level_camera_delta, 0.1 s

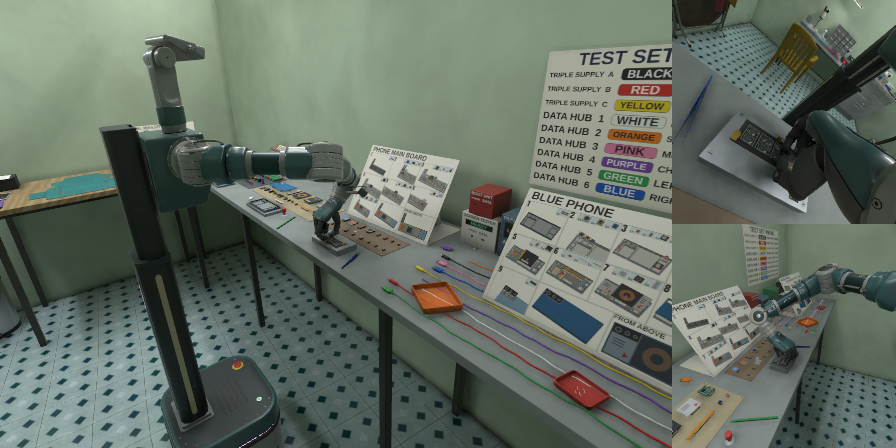R -56 543 1155, -3 100 -4, -81 -5 -59, 2, tips 18 34 106, 18 58 108, 6 43 71, -10 41 63, -22 40 57. Base. Camera 565, -2 39 92, 100 5 0

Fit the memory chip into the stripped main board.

R500500500500500500498t500500500i500498500m500500499r500500500l500500500 B500500500
